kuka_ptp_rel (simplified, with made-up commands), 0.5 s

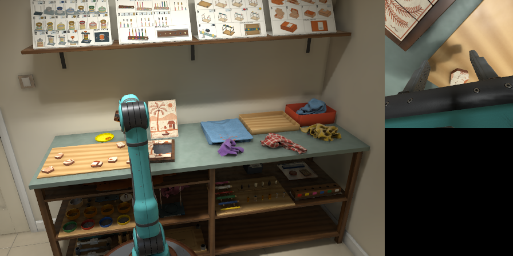R joints -44 3 106 0 71 -50, 500 426 67, 0 0 -100, -100 -8 0, 75. Base. Camera -784 -725 905, 79 45 -42, 48 -88 -3

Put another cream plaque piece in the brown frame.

PTP_REL {A1 -4.55, A2 4.13, A3 -4.17, A4 -0.35, A5 0.21, A6 -42.87}
